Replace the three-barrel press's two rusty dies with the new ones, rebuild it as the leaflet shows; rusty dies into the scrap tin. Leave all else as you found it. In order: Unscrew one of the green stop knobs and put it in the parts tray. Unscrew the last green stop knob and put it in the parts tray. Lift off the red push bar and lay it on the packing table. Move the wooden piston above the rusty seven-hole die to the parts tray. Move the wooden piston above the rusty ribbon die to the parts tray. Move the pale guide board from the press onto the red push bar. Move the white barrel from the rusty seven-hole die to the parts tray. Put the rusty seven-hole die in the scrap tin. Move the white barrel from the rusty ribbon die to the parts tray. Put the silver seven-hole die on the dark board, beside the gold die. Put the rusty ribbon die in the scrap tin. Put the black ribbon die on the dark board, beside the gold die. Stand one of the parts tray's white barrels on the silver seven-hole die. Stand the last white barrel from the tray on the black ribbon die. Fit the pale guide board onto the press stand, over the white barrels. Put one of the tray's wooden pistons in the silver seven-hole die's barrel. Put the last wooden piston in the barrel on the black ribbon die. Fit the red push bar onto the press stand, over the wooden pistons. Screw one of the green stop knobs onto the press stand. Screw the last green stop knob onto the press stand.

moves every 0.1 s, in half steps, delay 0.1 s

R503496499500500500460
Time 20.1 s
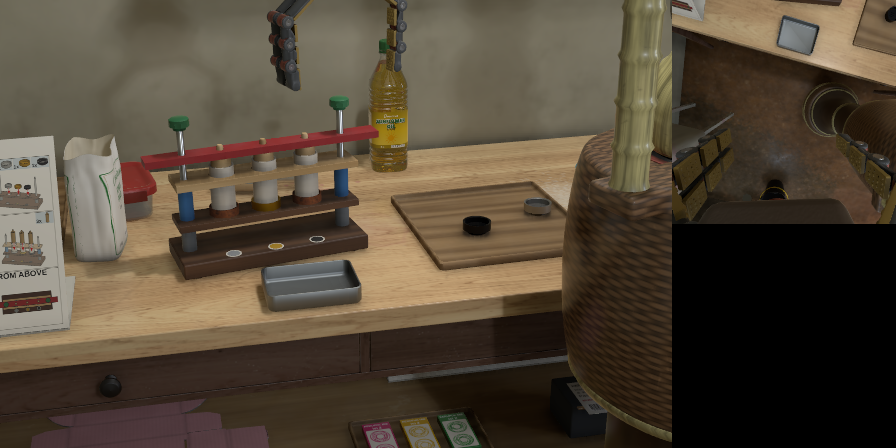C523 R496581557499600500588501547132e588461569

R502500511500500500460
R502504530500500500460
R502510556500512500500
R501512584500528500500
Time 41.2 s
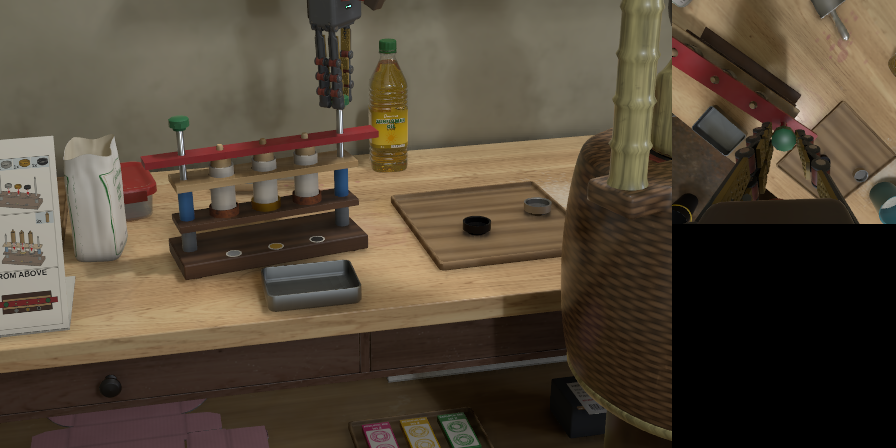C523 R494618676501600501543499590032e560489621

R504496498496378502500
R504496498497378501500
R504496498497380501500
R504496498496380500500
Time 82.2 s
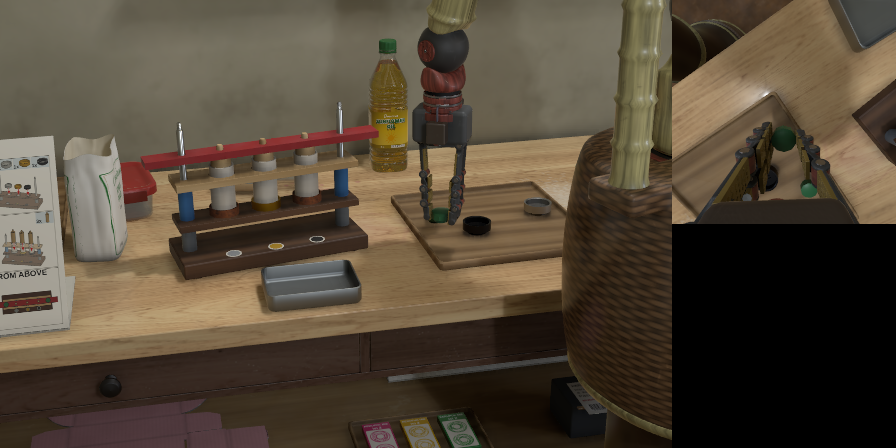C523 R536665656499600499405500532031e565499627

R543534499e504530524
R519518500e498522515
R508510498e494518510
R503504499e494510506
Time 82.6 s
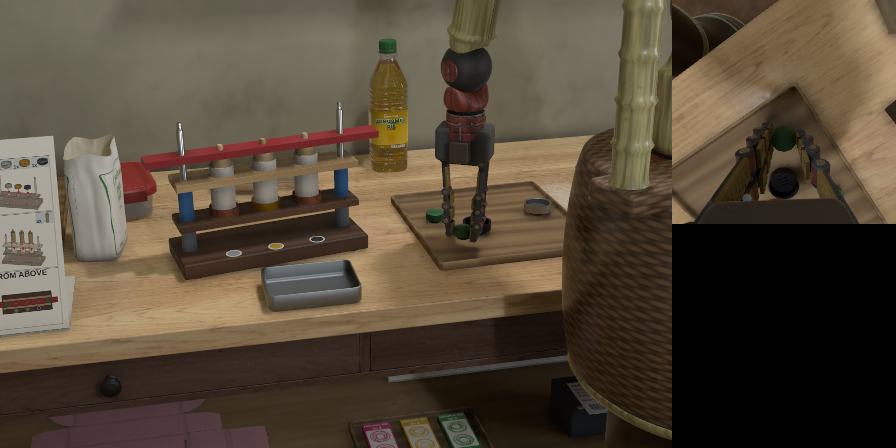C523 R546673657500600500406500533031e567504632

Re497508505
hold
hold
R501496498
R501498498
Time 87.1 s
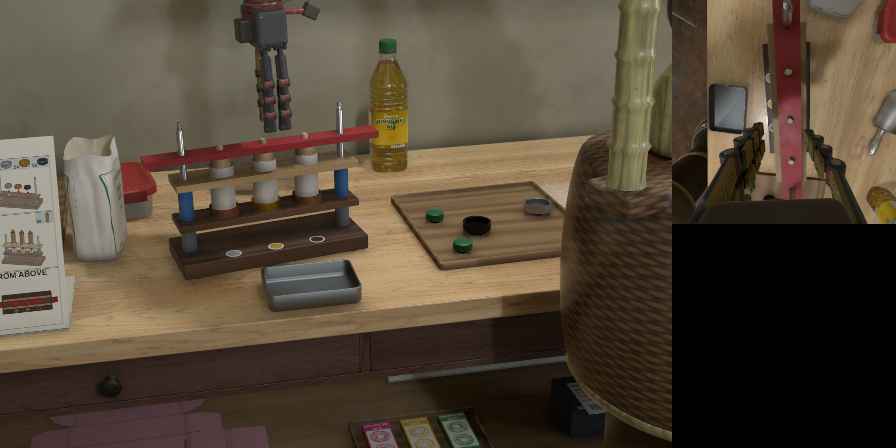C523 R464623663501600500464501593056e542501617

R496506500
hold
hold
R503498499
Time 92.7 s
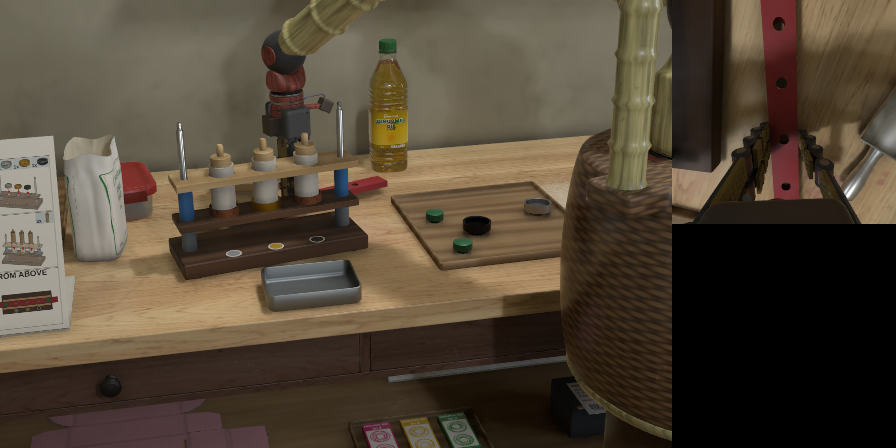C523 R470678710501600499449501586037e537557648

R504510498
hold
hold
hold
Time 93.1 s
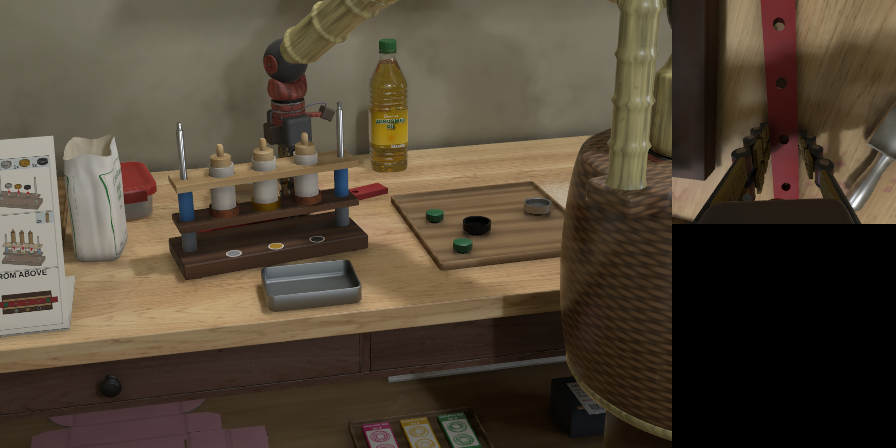C523 R470681710500600500449500586037e537559648

hold
hold
hold
hold
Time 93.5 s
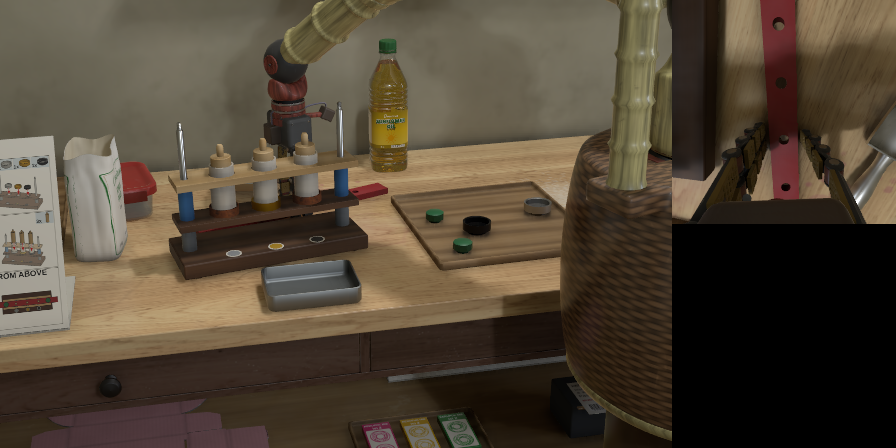C523 R470681710500600500449500586052e538560648

hold
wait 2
R504494498
hold
hold
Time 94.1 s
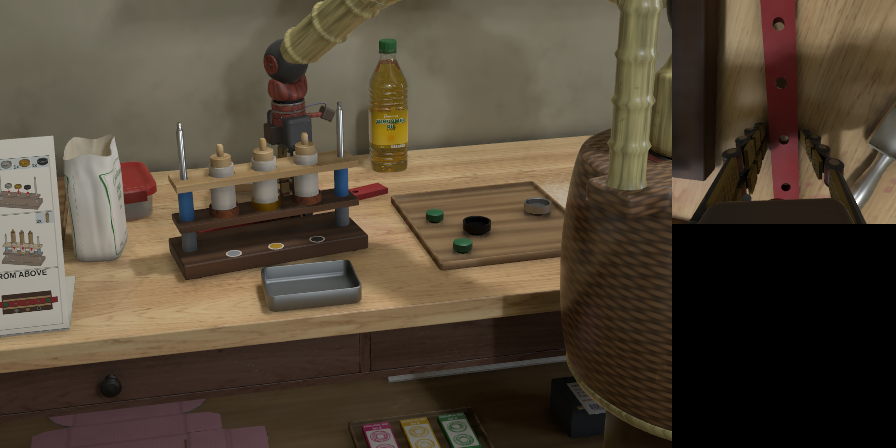C523 R470681710500600500449500586052e538559648

R504496498
hold
R504492498
R504480498
R503462495
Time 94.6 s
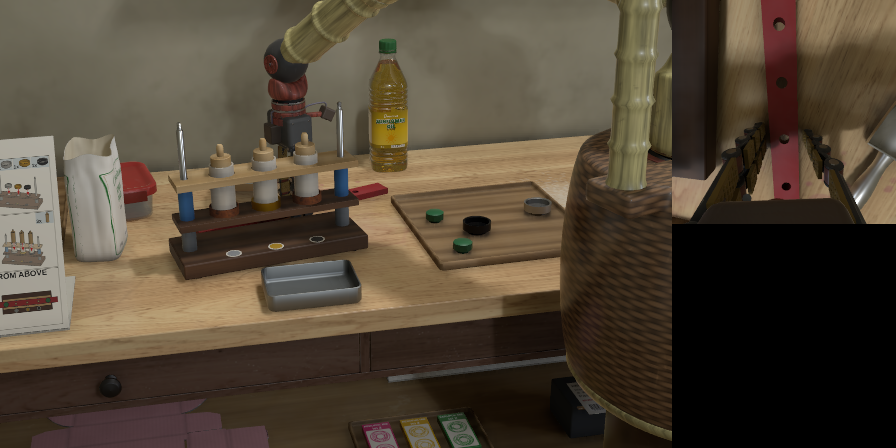C523 R470681710500600500449500586052e538559648

R496438483
R488418471
R478406460500502500500
R476406452500504500500
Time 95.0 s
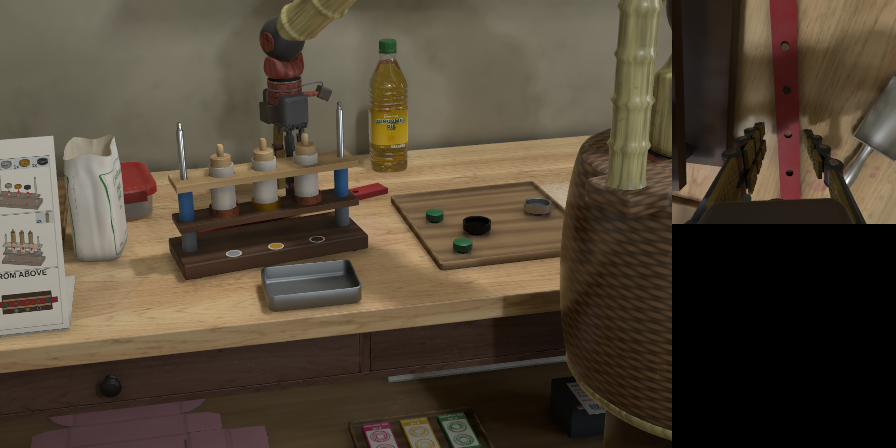C523 R468668706499600500449500586052e538548646

R476408449500506500500
R472410447498508499500
R472414444498510499500
R470414443498512499500
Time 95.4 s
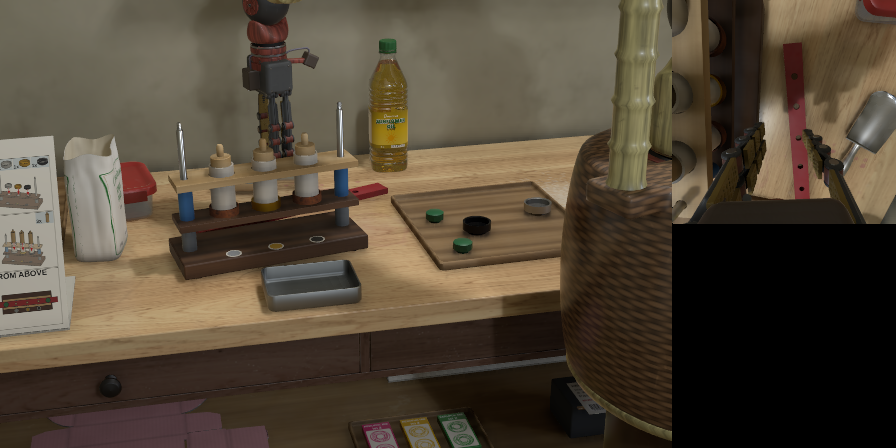C523 R462649696499600500453499588052e536532638

R471414441498510499500
R471414441498508499500
R473418438498508499500
R471422434498506499500
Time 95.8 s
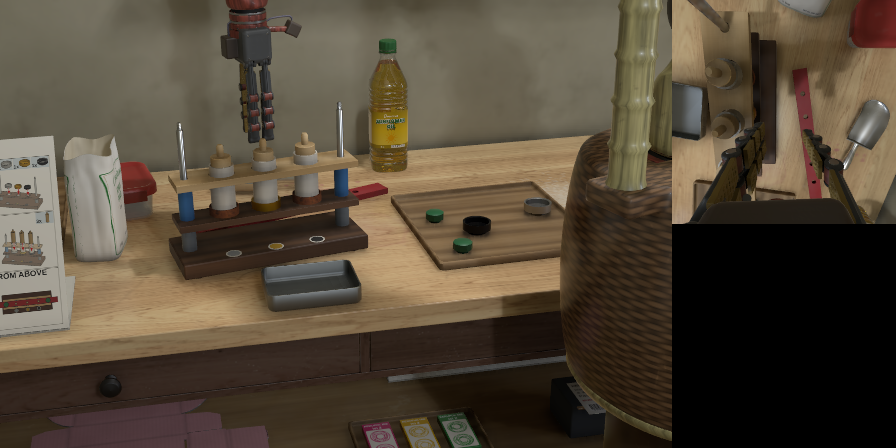C523 R455632683499600500460499592052e536520630

R470432429500506500500
R468448423500506500500
R468474420
R473502423498502499500
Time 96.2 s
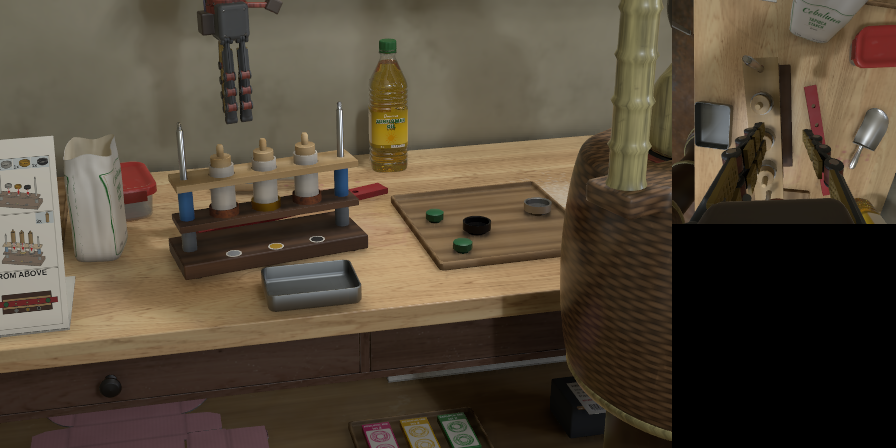C523 R449621670499600501464499593052e535512621

R483520442
R490524463
R496516483
R502510494
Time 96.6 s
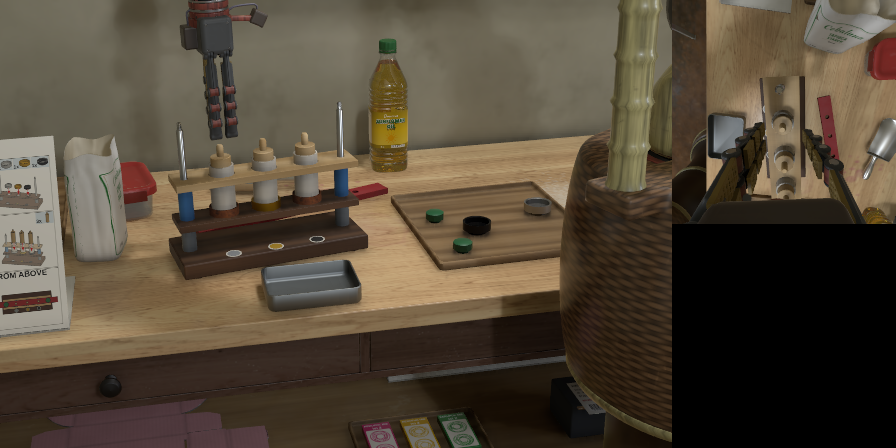C523 R443625657500600500464500593052e531513615

hold
R506498499
hold
hold
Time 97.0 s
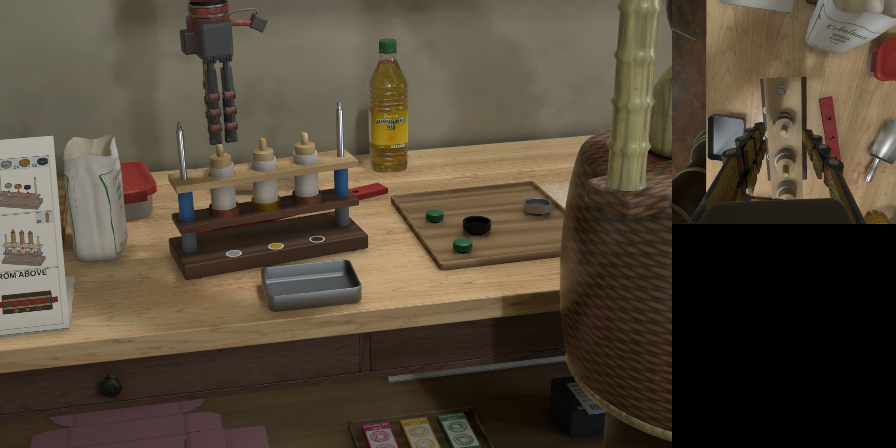C523 R443626657500600500464500593052e531513615

R503508499
R503524499
R503538499
R503542499
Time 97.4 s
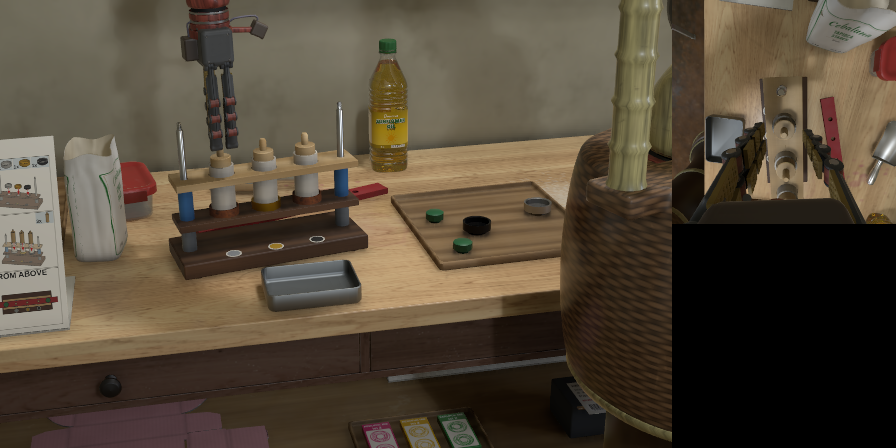C523 R443629657500600500464500593052e530515615

R504536498
R504524498
R504508498
hold
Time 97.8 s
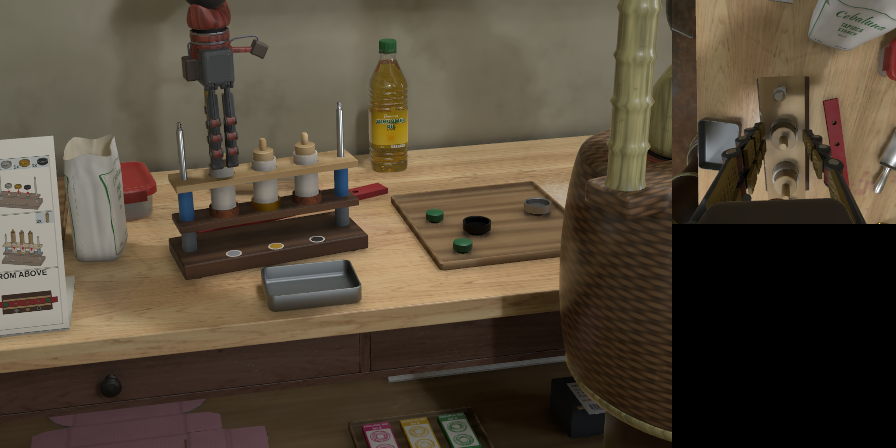C523 R443637657500600500464500593052e529519616

hold
R503496499500500500471
hold
hold
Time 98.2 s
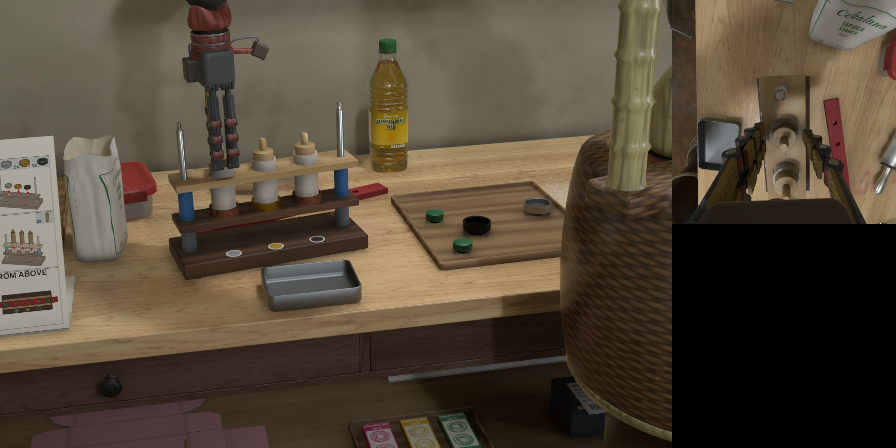C523 R443637657500600500464500593052e528519616

hold
hold
hold
hold
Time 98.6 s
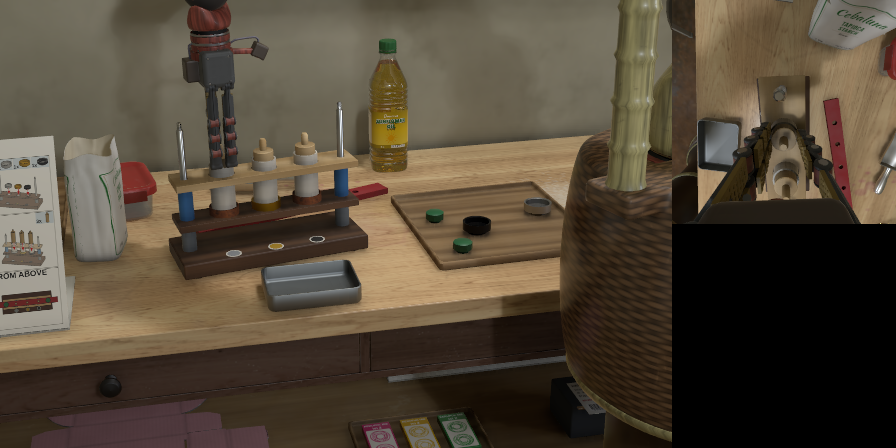C523 R443637657500600500464500593033e528519616

hold
hold
hold
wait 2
R503480499
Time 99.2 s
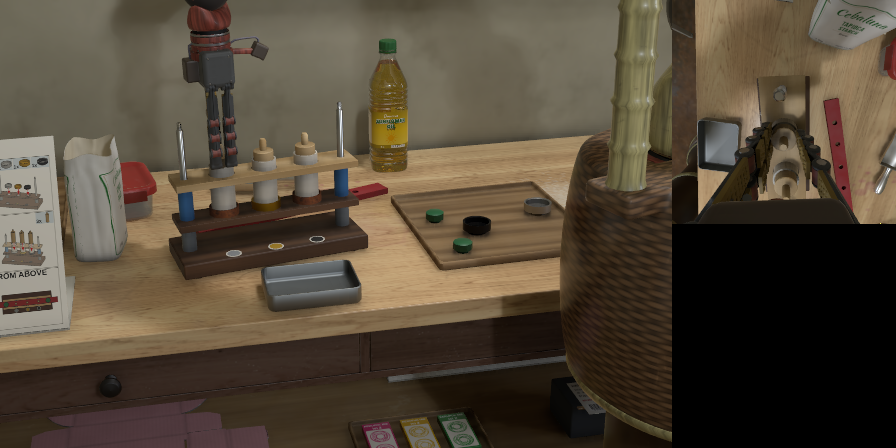C523 R443637657500600500464500593032e528520616

R503462499
R503440499
R506428499
R504422498
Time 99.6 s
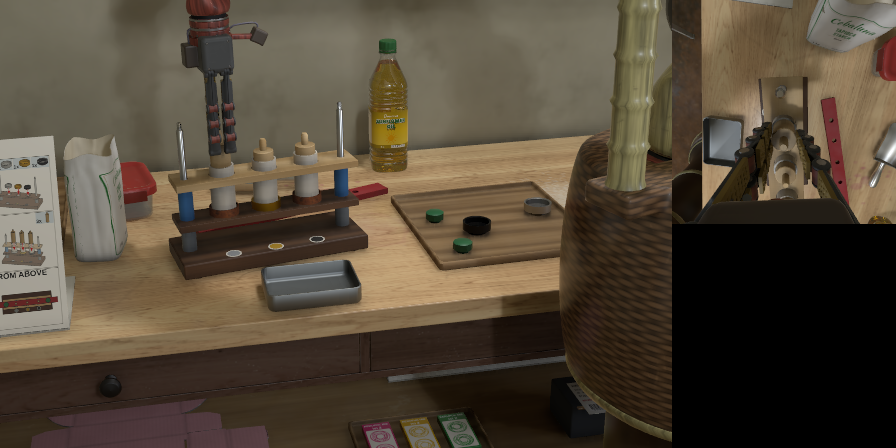C523 R443629657500600500464500593032e530516615

R504426498
R503440499
R504452500
R518462495
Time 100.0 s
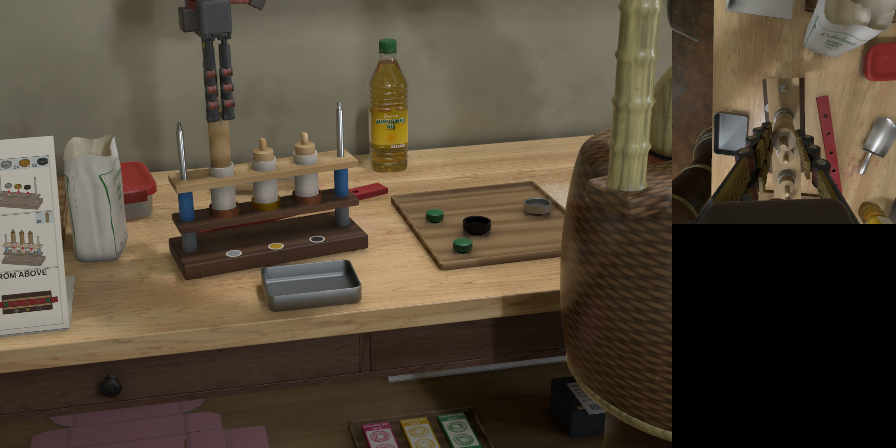C523 R443616657500600500464500593032e533509614

R536464488
R568462479
R593460476
R610470475
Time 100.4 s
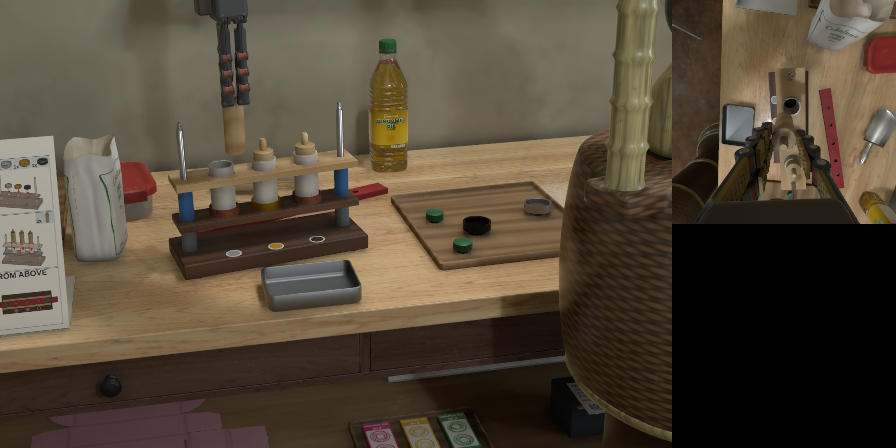C523 R453609654499600500464500593032e539500612

R614486480
R613508489
R610528499
R607544504
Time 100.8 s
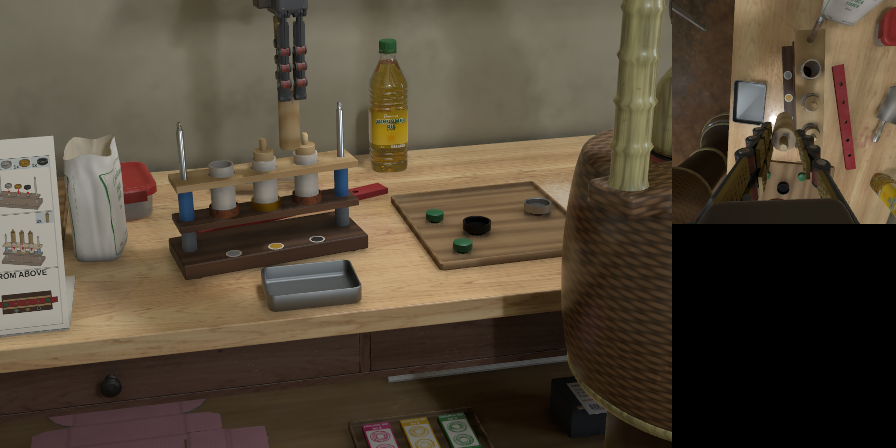C523 R476608651499600500464500593032e554485607

R604550507
R604550507
R606548505
R607544504
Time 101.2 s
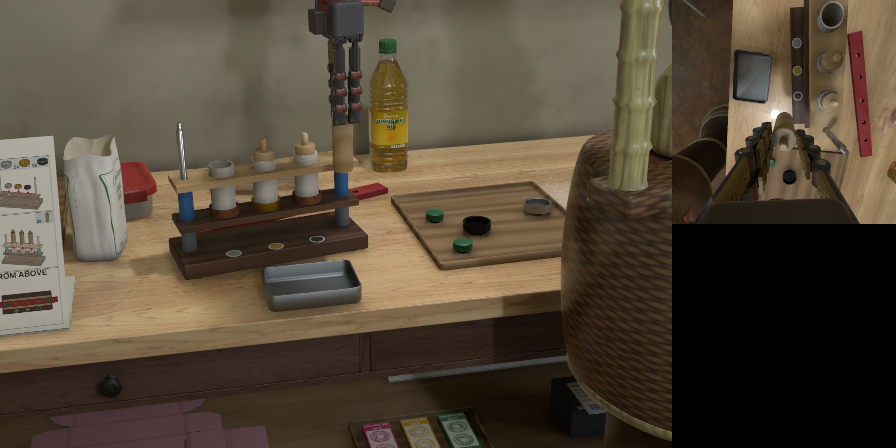C523 R498620653500600500464500593032e563481609

R609542503
R609540503
R608540502
R606542501
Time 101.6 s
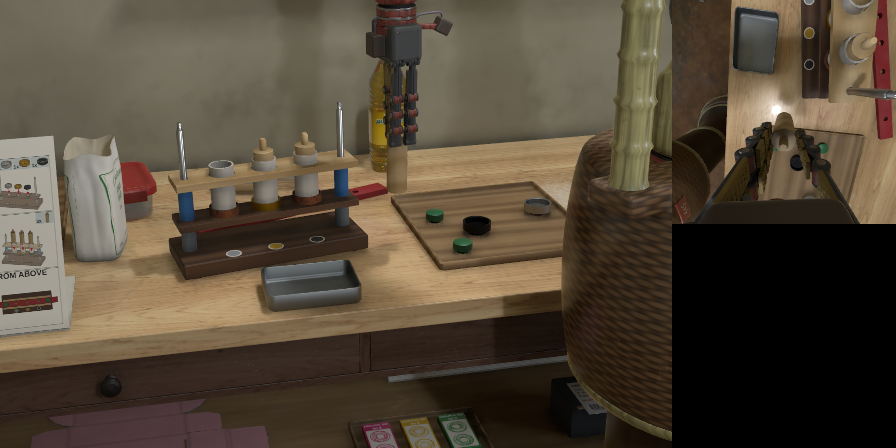C523 R520629654499600500464500593032e571480611

R605546503
R605548503
R605550503
R602550500
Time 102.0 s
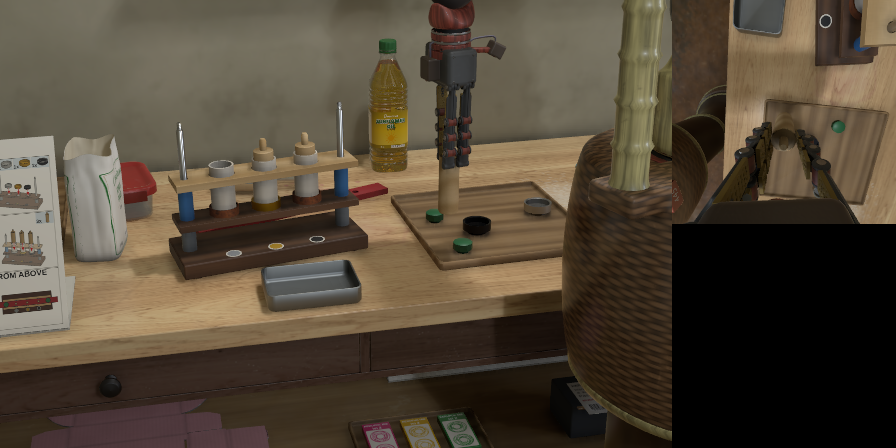C523 R542640655500600500464500593032e578481615

R594548501
R575540501
R551530502
R523518501
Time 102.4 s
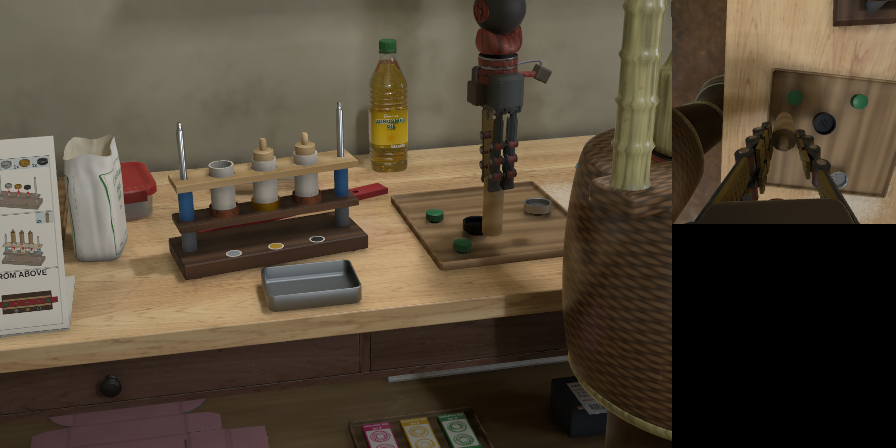C523 R560650655500600500464500593032e583484621

R507510500500500500500
hold
R503500499
hold
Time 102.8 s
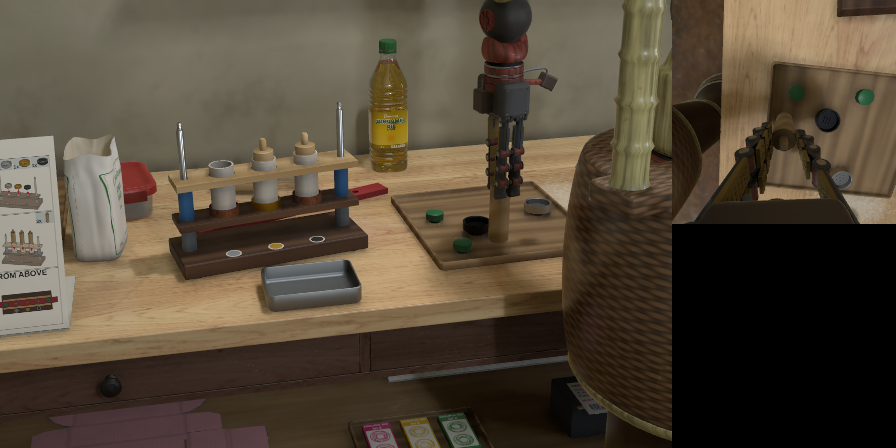C523 R561653655500600500464500593032e583486623

hold
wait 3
R501498498
hold
hold
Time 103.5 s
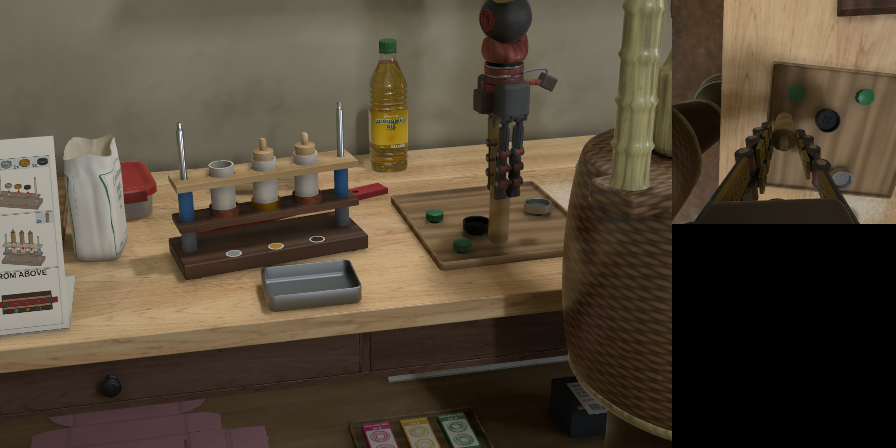C523 R561653655500600500465500593032e583487624

R503496499
hold
R504502500
R504514500
R506522499
R503522499
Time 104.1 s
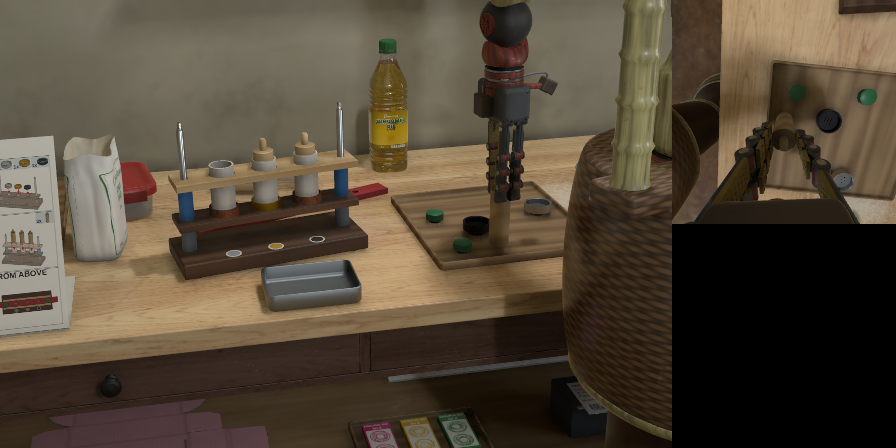C523 R561655656500600499464501593032e583488625

R503514499502500501516
R503504499
R503498499
hold
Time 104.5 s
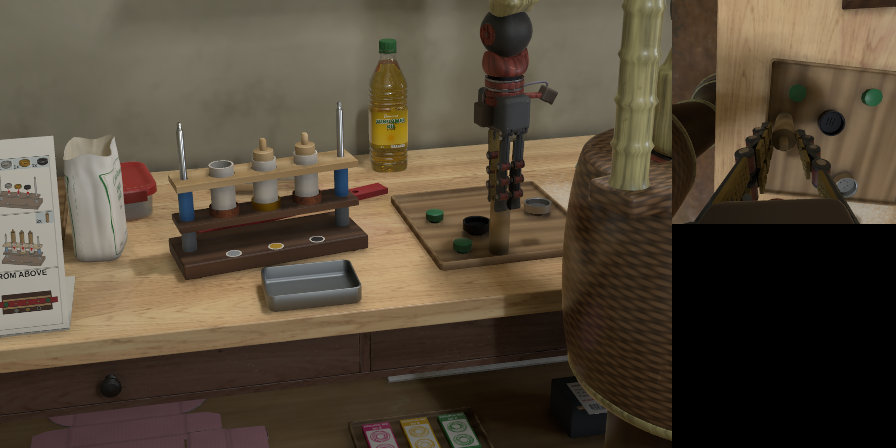C523 R561658656500600500464500593033e581491627

hold
hold
hold
hold
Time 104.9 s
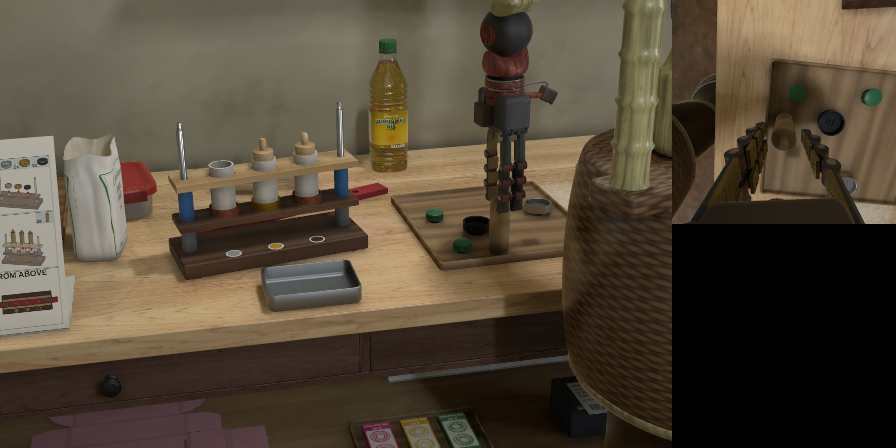C523 R561658656500600500464500593049e581491627

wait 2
R503476499
R501452498500500500503
R494424498
R482412498
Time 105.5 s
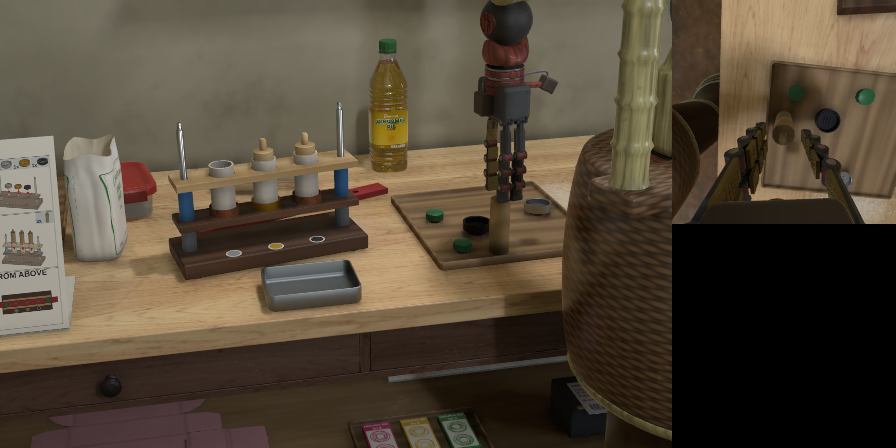C523 R561652656500600500464500593049e583487624

R460414500
R438428501
R418444502
R406458502
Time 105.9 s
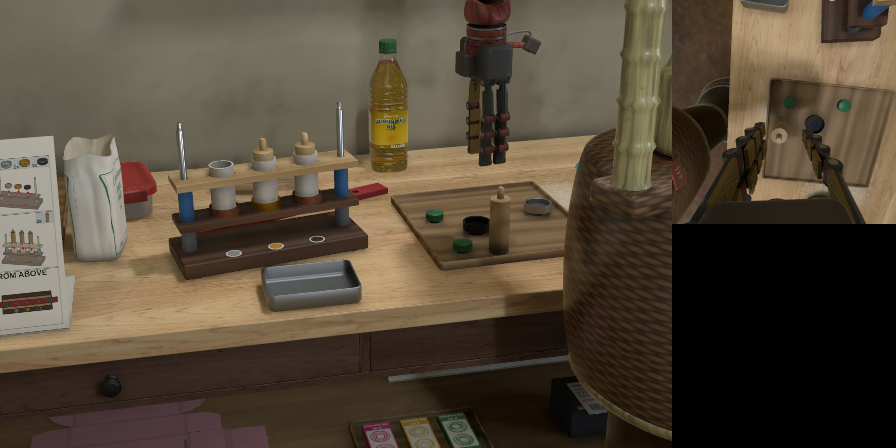C523 R551636656500600501465499593052e586478614

R400466501
R400466501
R403464500
R405462501
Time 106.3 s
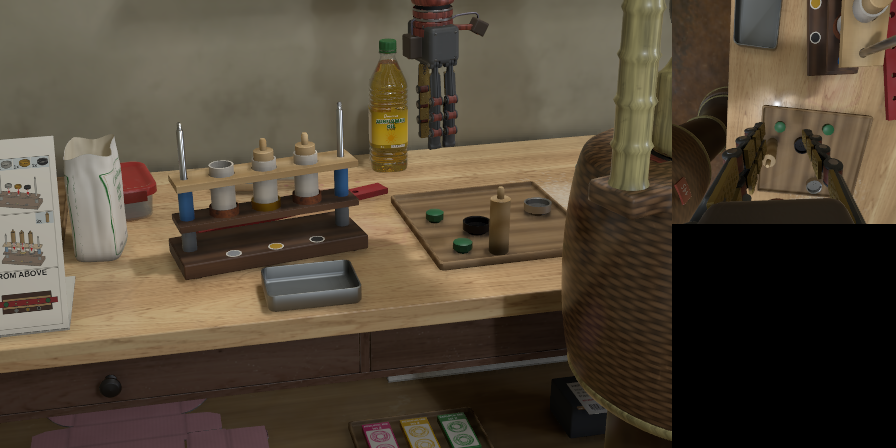C523 R530629656501600500465500593052e578477611

R405460501
R405458501
R404462505
R403470514
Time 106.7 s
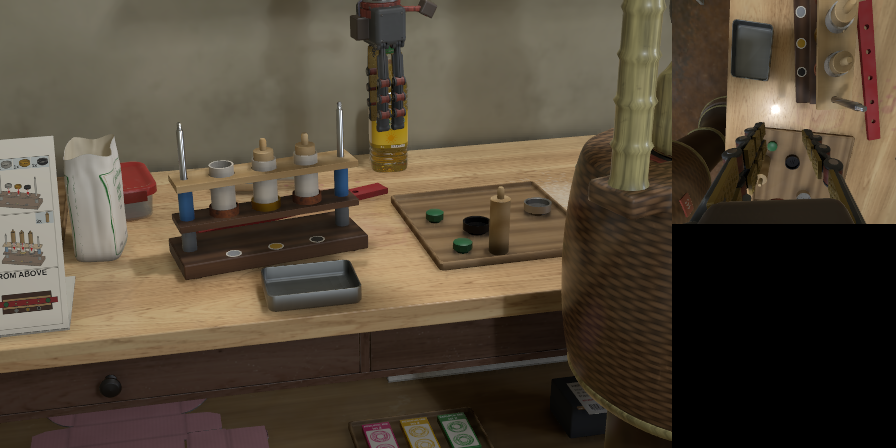C523 R509621656500600500464500593052e571479610

R406486528
R410502540
R418516547
R427524551
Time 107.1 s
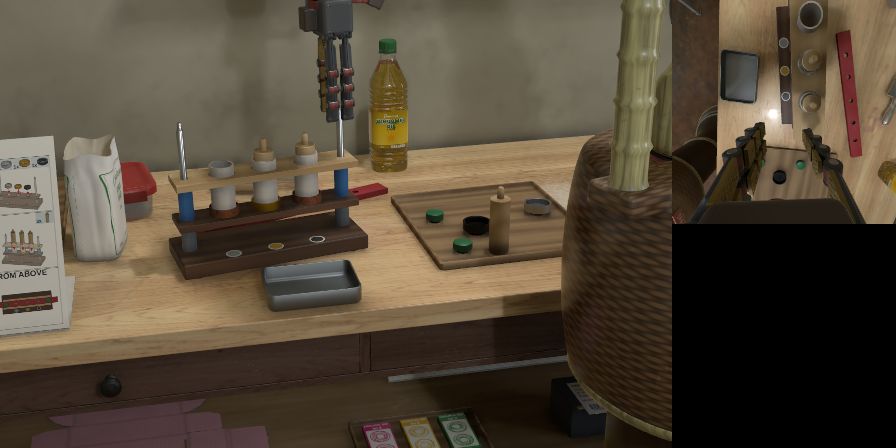C523 R489619663501600500465501593052e560486614

R449526539
R470520526
R488512511
R501508503
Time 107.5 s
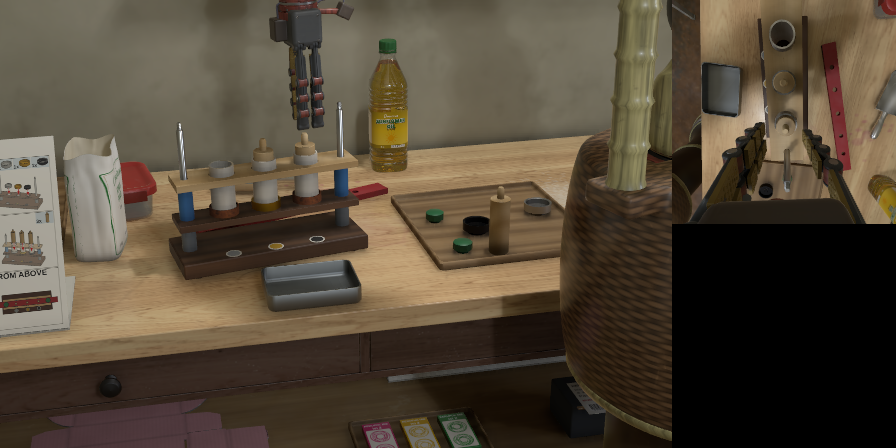C523 R478625670501600499464501593052e551496620

R506504499502500501500
hold
hold
R503522499
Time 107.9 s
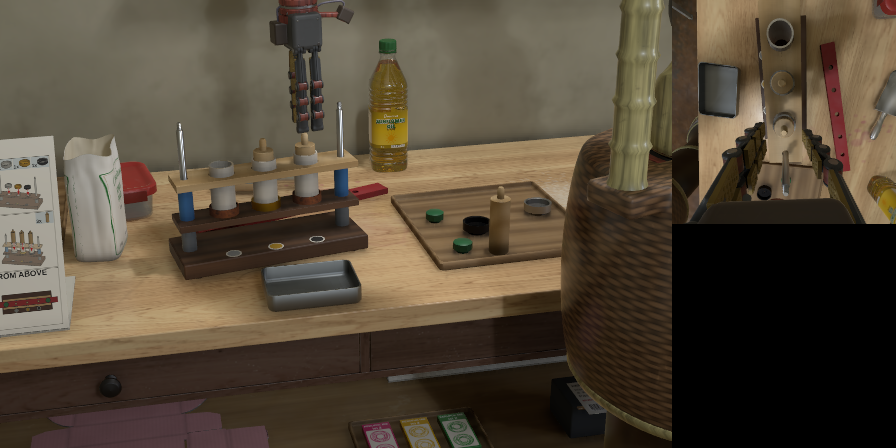C523 R478626671500600500465500593052e550497621

R503544499
R504554498
R503542499
R504524498
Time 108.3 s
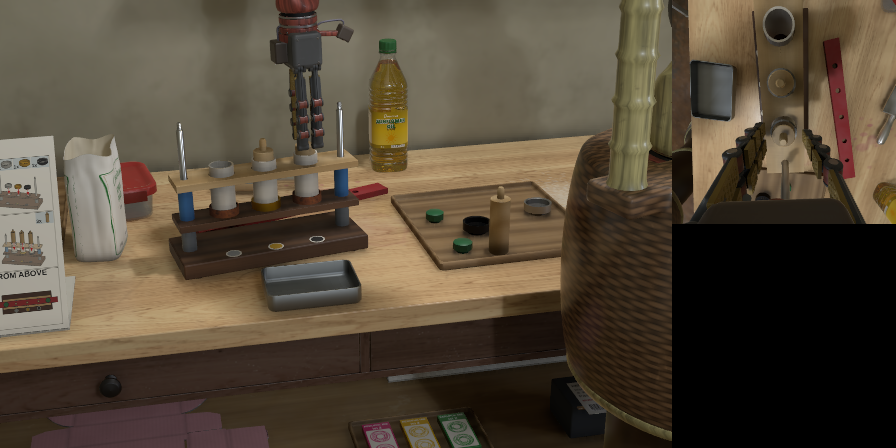C523 R478634671500600500465500593052e547501622

hold
R503494499
R503494499500500500472
hold
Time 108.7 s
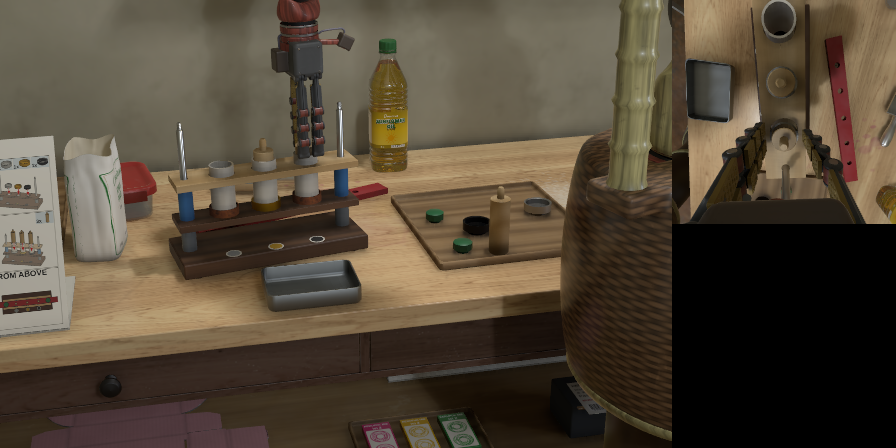C523 R478637670500600500464500593052e547503623

hold
hold
hold
hold
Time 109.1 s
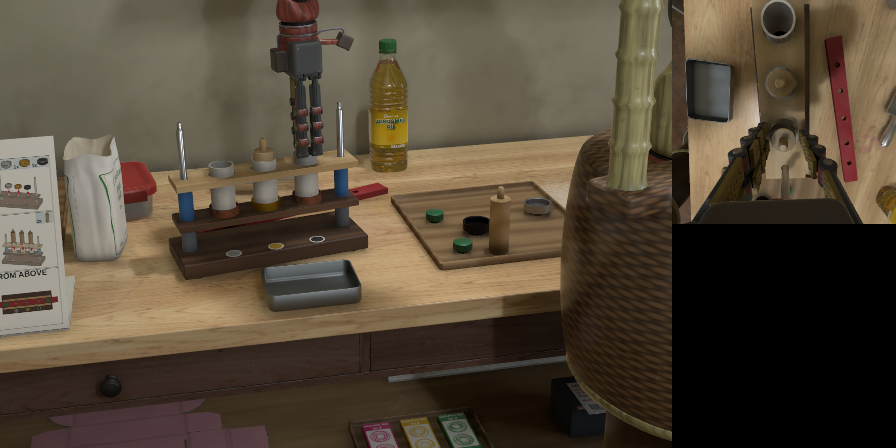C523 R478637671500600500465500593039e547503623

hold
hold
hold
hold
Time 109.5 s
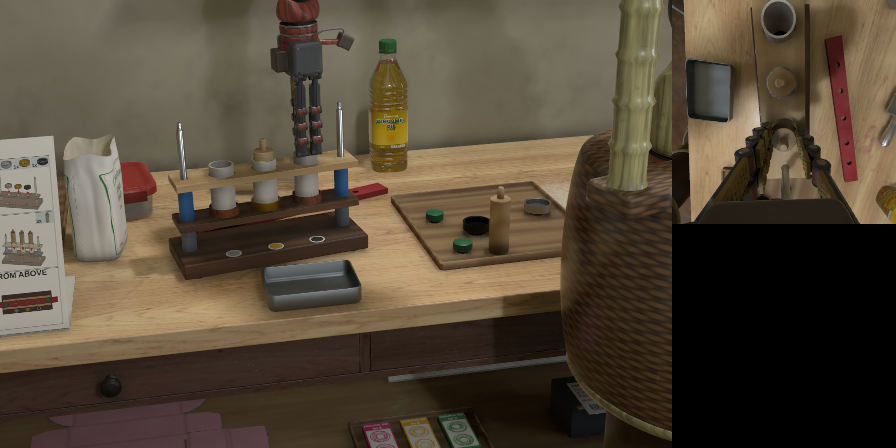C523 R478637671500600500465500593032e547503623

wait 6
R506480499
R504462500
R503440499
R504428498
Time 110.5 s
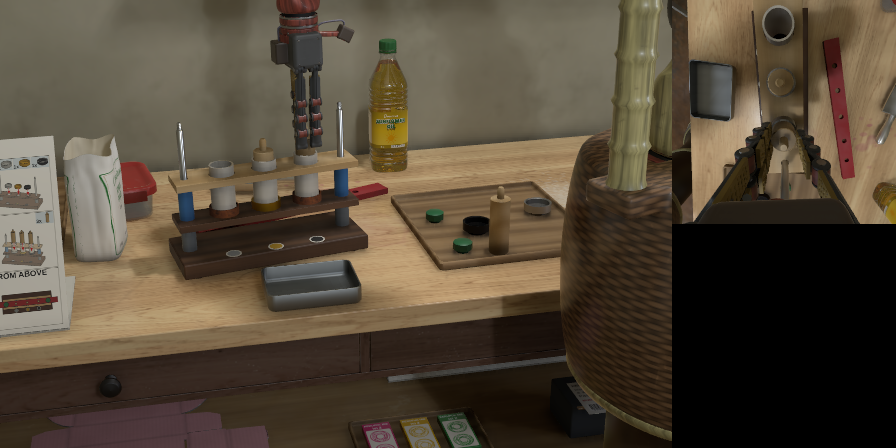C523 R478633671500600500464500593032e548501622

R504422498
R503428499
R502440501
R503452499
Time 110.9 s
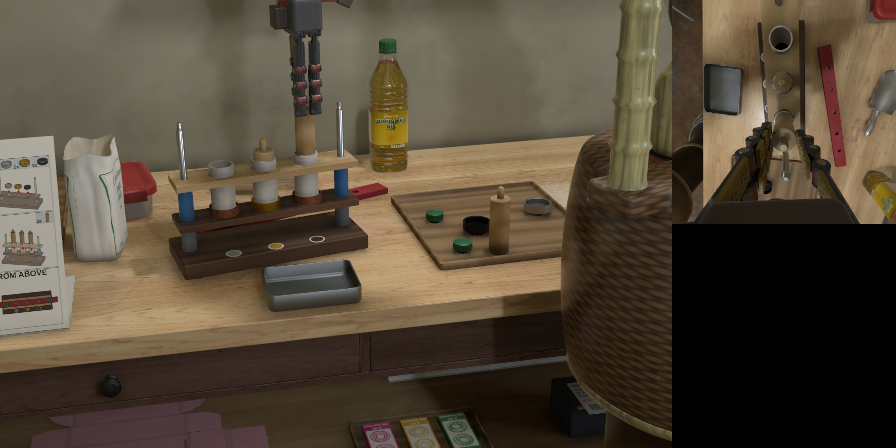C523 R478618671500600500464500593032e552494619

R514460492
R531462484
R559468474
R584476468
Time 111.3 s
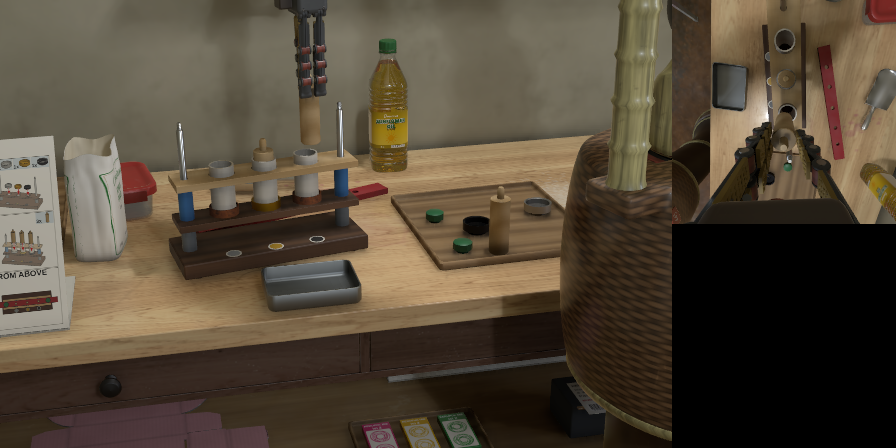C523 R482610669500600500464500593032e556488617

R601502472
R604530481
R599556489
R591566499
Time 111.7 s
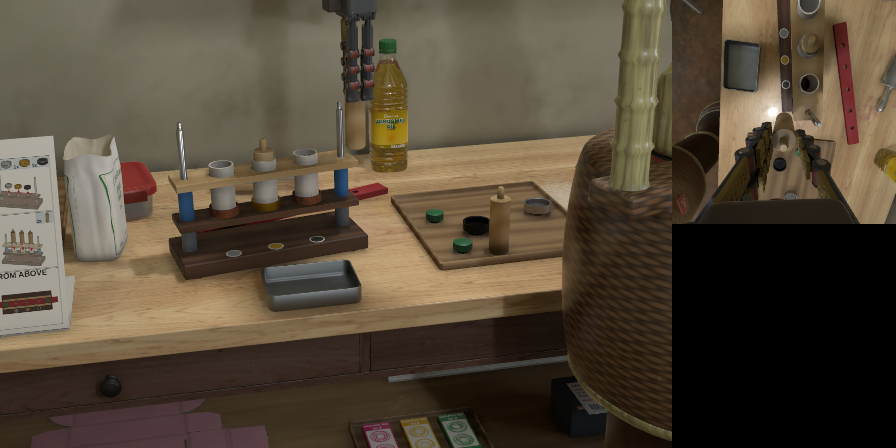C523 R503614664500600500465500593032e567480612

R589572505
R588574511
R585576511
R581578511
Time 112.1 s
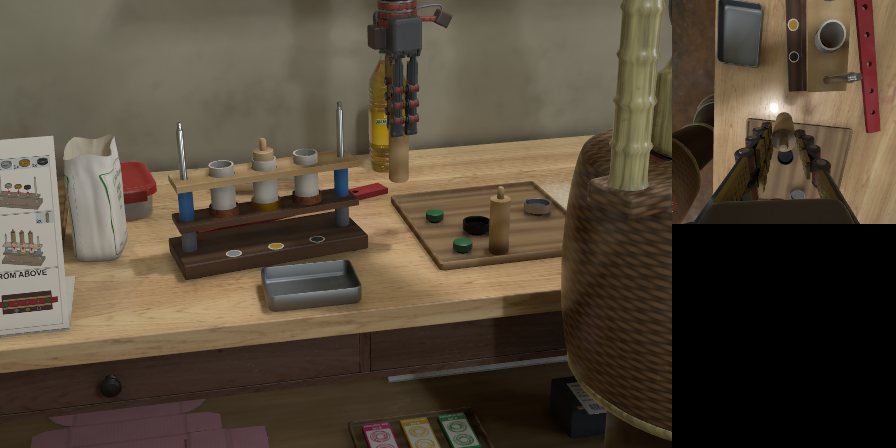C523 R521630665500600499464501593032e572482616

R573582511
R564582512
R544568509502500501500
R526550504
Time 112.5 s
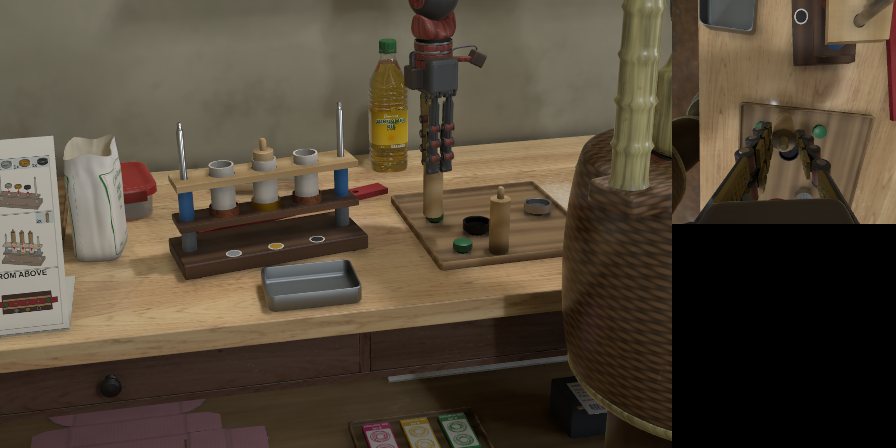C523 R534646668500600499465501593032e572489625

R512522500
R507506497
hold
hold
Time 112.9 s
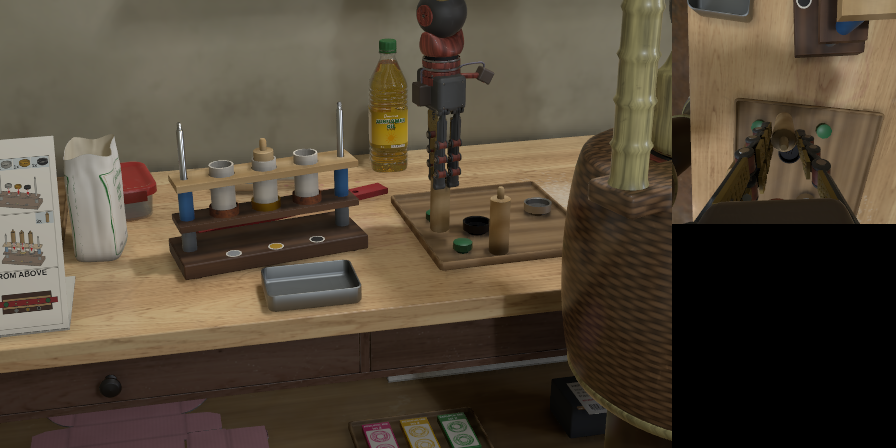C523 R537653669500600500464500593032e572493628

hold
hold
R500496500
R500498500
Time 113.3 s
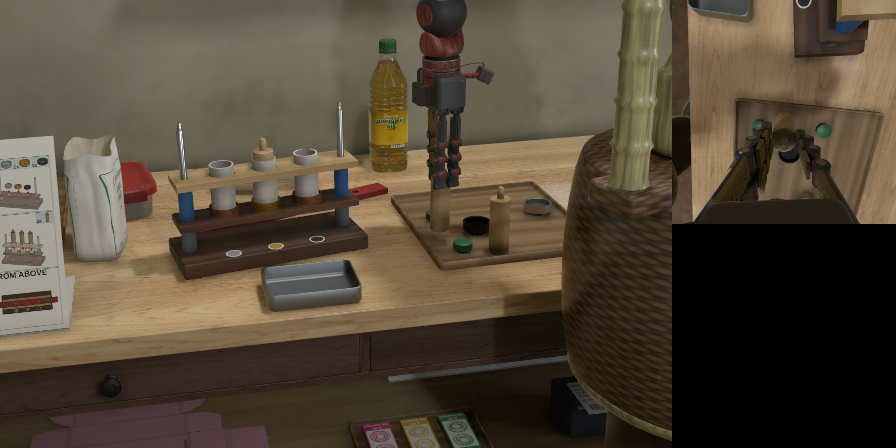C523 R537653669500600500464500593032e572493628

hold
hold
hold
R503506499
R506518499
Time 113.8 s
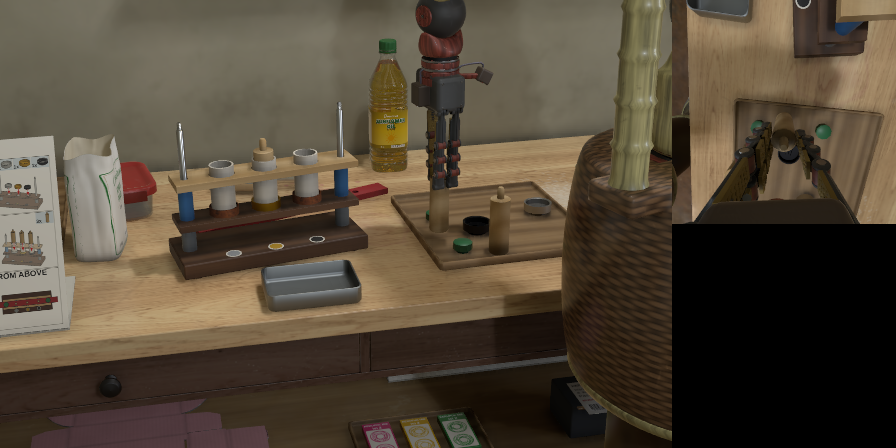C523 R536653669500600500464500593032e571493628

R506524499
R503520499500500500516
R501510498
hold
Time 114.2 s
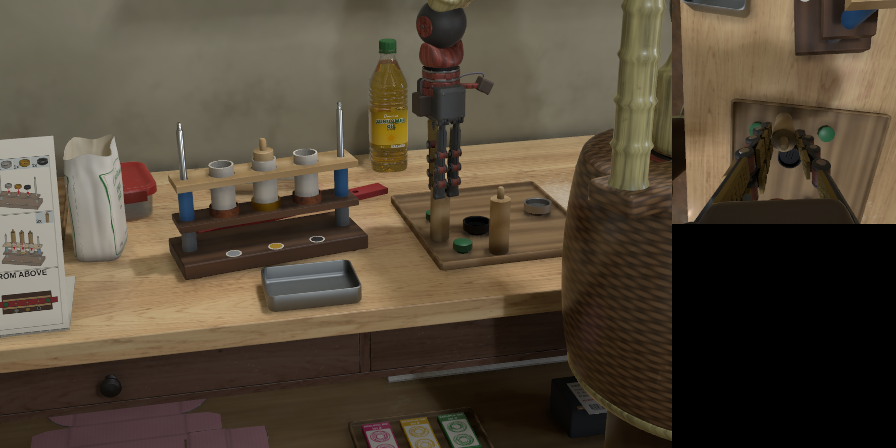C523 R537658669500600500465500593032e570497630

hold
hold
hold
hold
